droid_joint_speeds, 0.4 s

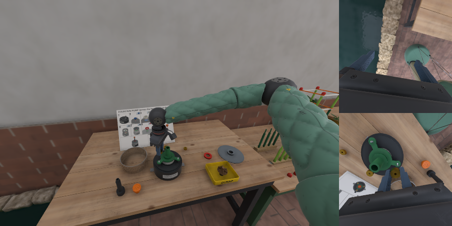R joints 105 38 -109 120 -85 76 -155, 634 -72 175, 0 -1 -100, -82 57 0, 24. L joints 114 106 -88 134 103 -113 30, 387 579 342, 0 0 -100, 0 -100 0, 110. Torso joints 631. Base. Camera 148 -15 641, 88 -19 -44, -21 -98 0

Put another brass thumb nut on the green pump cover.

[-0.09, -0.05, -0.07, -0.01, -0.12, -0.09, -0.20, 1.00, 0.00, 0.00, 0.00, 0.00, 0.00, 0.00, 0.00, 0.00, -0.001, 0.000, 0.000, 0.000]
